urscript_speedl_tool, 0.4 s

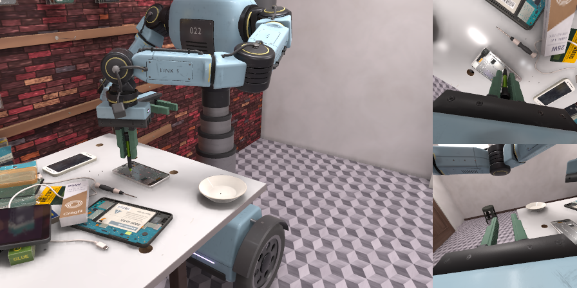R -136 308 980, 84 0 -54, -54 1 -84, 28. L -211 352 772, 0 100 0, -100 0 9, 14. Camera 427, 0 39 92, 100 0 0

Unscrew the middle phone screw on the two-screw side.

speedl(in_tool([0.000, 0.000, 0.000, 0.00, 0.00, 0.00]), a=5) # right
rq_move(189) # right
speedl(in_tool([-0.004, -0.006, 0.000, 0.01, 0.01, -1.77]), a=5) # left
rq_move(255) # left
